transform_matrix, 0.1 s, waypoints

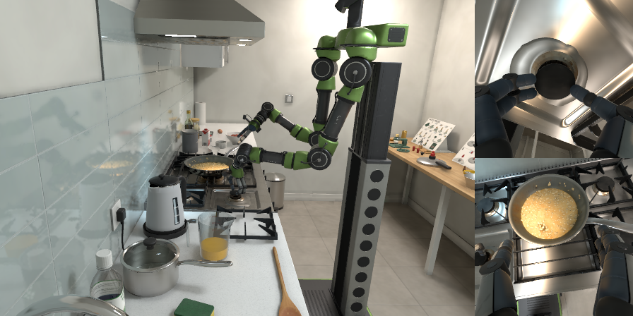R 515 -306 235, 66 -6 -75, -9 -100 0, 126, tips 0 -75 146, 12 74 147, -12 74 147. L 537 16 37, -1 0 -100, 50 -87 0, 46, tips 0 32 129, 12 -32 131, -12 -32 131. Base. Camera 579 1575 685, -3 -96 -29, -100 2 3
right matrix: 0.743 -0.086 0.664 0.515 -0.065 -0.996 -0.057 -0.306 0.666 -0.001 -0.746 0.235; gripper: 0.126; thumb: 0.000 -0.075 0.146; index: 0.012 0.074 0.147; middle: -0.012 0.074 0.147
left matrix: 0.868 0.497 -0.008 0.537 0.497 -0.868 -0.002 0.016 -0.008 -0.002 -1.000 0.037; gripper: 0.046; thumb: 0.000 0.032 0.129; index: 0.012 -0.032 0.131; middle: -0.012 -0.032 0.131
base: 0.000 0.000 0.000

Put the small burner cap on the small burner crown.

right matrix: 0.741 -0.075 0.668 0.514 -0.049 -0.997 -0.057 -0.306 0.670 0.010 -0.742 0.235
left matrix: 0.866 0.501 -0.003 0.538 0.501 -0.866 -0.001 0.017 -0.003 0.000 -1.000 0.027; gripper: 0.032; thumb: 0.000 0.025 0.127; index: 0.012 -0.027 0.130; middle: -0.012 -0.028 0.130
base: 0.000 0.000 0.001
